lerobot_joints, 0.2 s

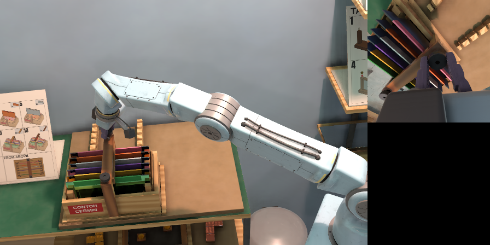R joints -6 67 -14 32 -8 78 -25, 825 34 211, 27 0 -96, 2 -100 0, 28. Torso joints 589. Base. Camera 40 873 1218, 39 -64 -66, -88 -46 -7
{"j1.pos": -6.1, "j2.pos": 66.7, "j3.pos": -14.0, "j4.pos": 32.5, "j5.pos": -8.3, "j6.pos": 77.8, "j7.pos": -24.8, "grip.pos": 39, "t1.pos": 588.6, "forward.pos": 0.0, "left.pos": 0.0, "turn_left.pos": 0.0}

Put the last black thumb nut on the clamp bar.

{"j1.pos": -5.8, "j2.pos": 68.0, "j3.pos": -14.1, "j4.pos": 30.1, "j5.pos": -8.6, "j6.pos": 79.1, "j7.pos": -25.1, "grip.pos": 1, "t1.pos": 588.6, "forward.pos": 0.1, "left.pos": 0.0, "turn_left.pos": 0.0}
